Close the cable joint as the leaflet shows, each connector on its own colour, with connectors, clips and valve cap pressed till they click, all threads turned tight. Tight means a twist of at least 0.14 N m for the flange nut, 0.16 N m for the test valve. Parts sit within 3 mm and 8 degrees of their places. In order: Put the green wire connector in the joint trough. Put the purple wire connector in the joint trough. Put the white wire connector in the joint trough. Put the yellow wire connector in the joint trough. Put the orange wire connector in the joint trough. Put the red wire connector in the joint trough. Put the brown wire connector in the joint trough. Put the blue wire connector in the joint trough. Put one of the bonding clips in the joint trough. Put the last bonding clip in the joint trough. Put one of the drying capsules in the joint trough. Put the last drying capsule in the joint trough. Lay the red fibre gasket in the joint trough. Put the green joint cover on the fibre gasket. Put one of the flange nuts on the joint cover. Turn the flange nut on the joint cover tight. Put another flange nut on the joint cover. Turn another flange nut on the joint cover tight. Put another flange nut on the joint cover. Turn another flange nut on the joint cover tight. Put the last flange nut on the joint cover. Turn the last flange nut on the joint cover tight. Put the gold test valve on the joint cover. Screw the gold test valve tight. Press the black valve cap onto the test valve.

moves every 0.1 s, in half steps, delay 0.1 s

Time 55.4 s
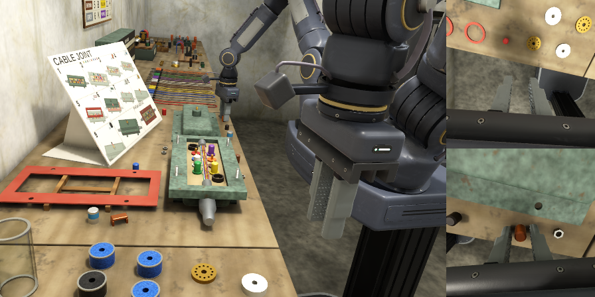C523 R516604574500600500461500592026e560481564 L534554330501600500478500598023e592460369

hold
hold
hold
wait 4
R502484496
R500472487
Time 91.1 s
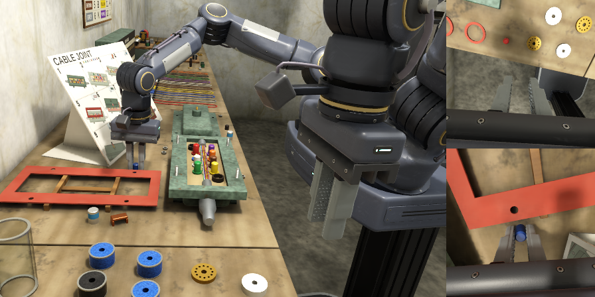C523 R457603454500600500400500504015e499515514 L534554329501600500478500598023e592460369

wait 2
R503480500
R508460501500504500500
R527440501500518500500
R551430501500532500500
R577434500500550500500
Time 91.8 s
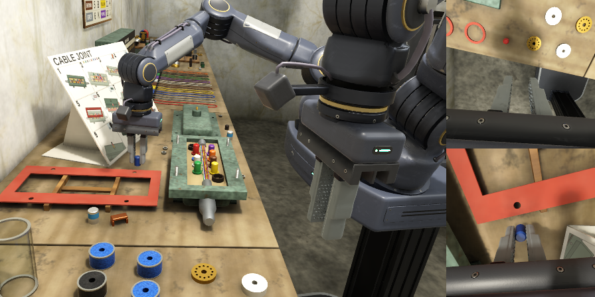C523 R459597454500600500400500509015e501509515 L534554329501600500478500598023e592460369

R598448501500562500500e537430518
R611460500500572500500e540432516
R611470500499572498500
R597482499500562497500
R581496499500552497500
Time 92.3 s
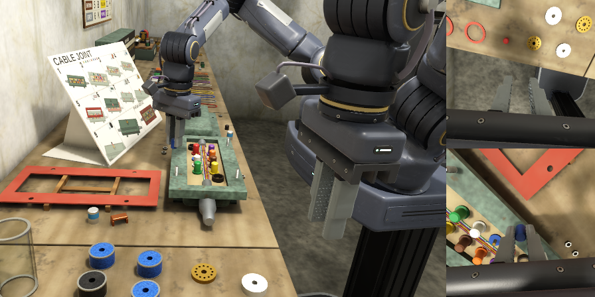C523 R483584454499600500420499560015e511490519 L535554329501600500478500598023e592460369

R550512500499534498500
R524520500500516500500
R507516502
hold
R501500502
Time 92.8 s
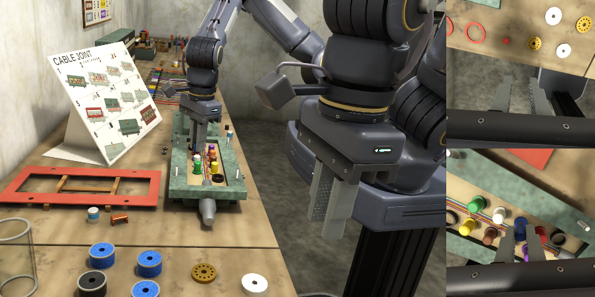C523 R495586454500600500438500579015e514485517 L534554329501600500478500598023e592460369

hold
hold
R501502502
R501506502500502500500
R501506502500512500500
R501504502500524500500
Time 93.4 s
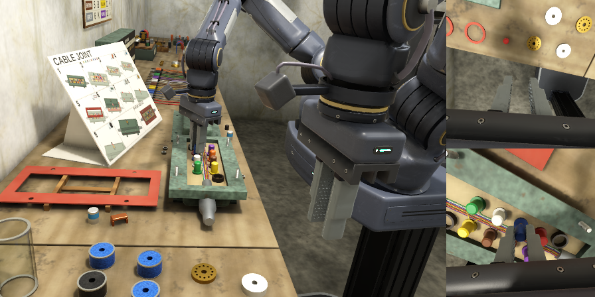C523 R495587454500600500440500580015e514486517 L534554329501600500478500598023e592460369

R501502502498530501500
R501502502498532501500e500500500
R501502502500534500500
R501502502499532498500
R501500502500520500500
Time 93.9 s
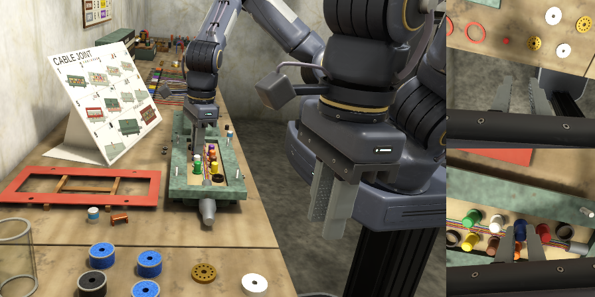C523 R495588454500600500464500593015e514485516 L534554329501600500478500598023e592460369

hold
R501500502500500500500
hold
hold
R501508502
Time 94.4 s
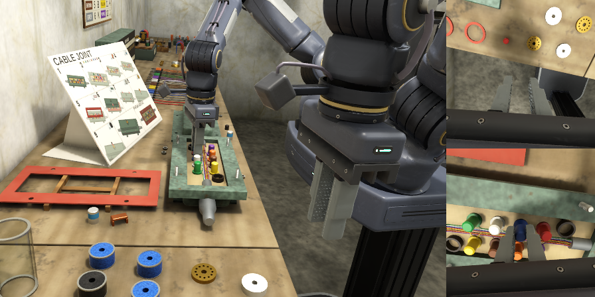C523 R495588454500600500470500595015e515485516 L534554329501600500478500598023e592460369

R501518502
R501524502
R501526502
R501532502
R501532502
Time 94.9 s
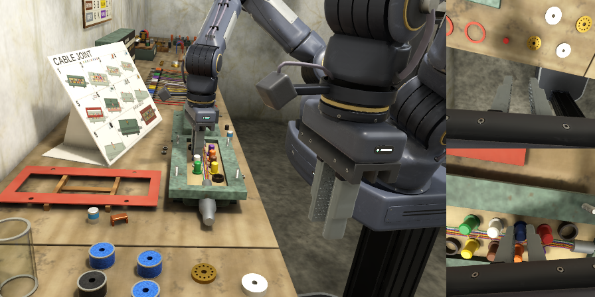C523 R495591454500600500470500595015e514486515 L535554329500600500478500598023e592460369

R501530502
R501528502
R501518502
R501508502
R501500502
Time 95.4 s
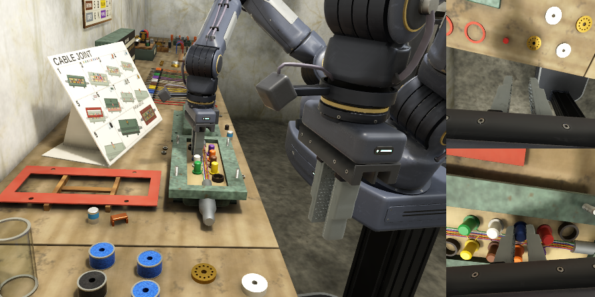C523 R495591454500600500470500595015e514486514 L535554329501600500478500598023e592460369

R501496502
R501494502
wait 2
R501494502500500500510
R501494502500500500508
hold
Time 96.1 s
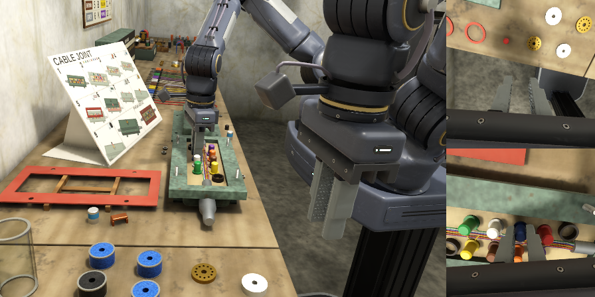C523 R495591454500600500469500595015e514485515 L534554329501600500478500598023e592460369

hold
hold
hold
hold
hold
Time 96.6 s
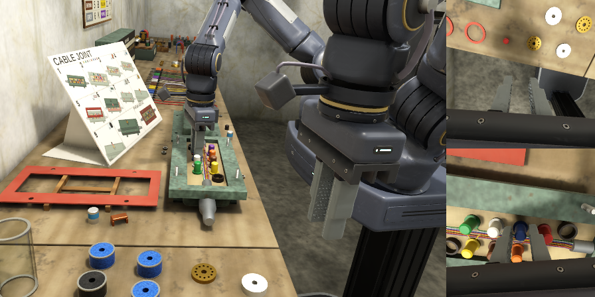C523 R495590454500600500470500595023e514485515 L534554329501600500478500598023e592460369

hold
hold
R503500500
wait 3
R501484502
R501468504
R496460520
R488464542500498500518
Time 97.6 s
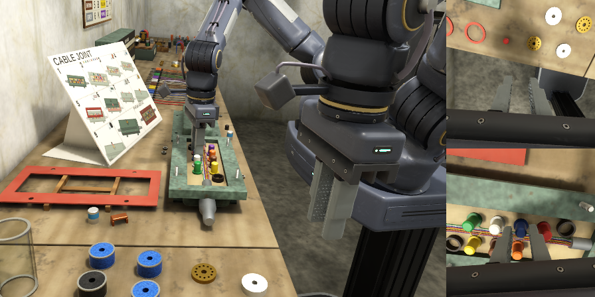C523 R495587454500600500469500595023e515484515 L534554329501600500478500598023e592460369

R478470569e527486556
R470478588500498500500e530490566
R468486601500498500500e535492565
R468490604e535494559
R467494602500498500500
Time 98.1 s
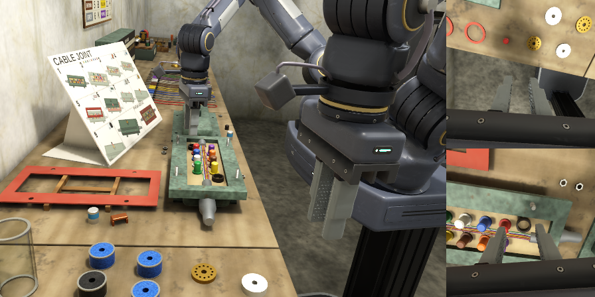C523 R489580472500600500468500595041e523480529 L534554329501600500478500598023e592460369

R465498604501496502500
R465500604
R465500604500498500500
R466502605500498500500e518512543
R467504602
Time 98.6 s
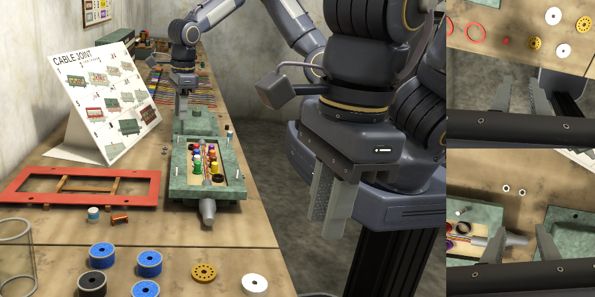C523 R479580499500600500466500594041e531479541 L534554329501600500478500598023e592460369

R465504604501498502500
R465504601500496500500
R468506601
R467508602500498500500e500530531
R467508602501498502500e498534531
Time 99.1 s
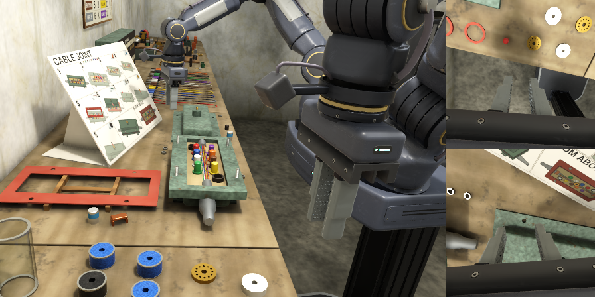C523 R470581526500600499463501593041e534484550 L534554329501600500478500598023e592460369

R467508600501496502500e495536528
R467510600e490540525
R465512601e485544523
R467516602501498502500e481550521
R468518598e477556520
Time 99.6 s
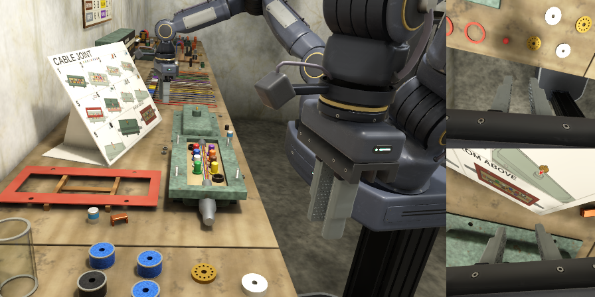C523 R460584553500600499461501592041e532494558 L534554330501600500478500598023e592460369

R468524598500498500500
R468530595500496500500
R474538580
R480540562
R486538539
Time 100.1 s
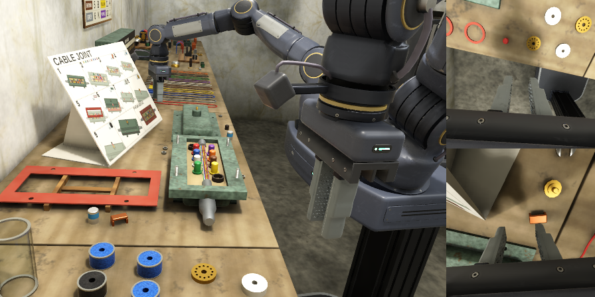C523 R452591578501600499459501591041e525511562 L534554330501600500478500598023e592460369

R493530519
R500514506
hold
R502498499
R502498499
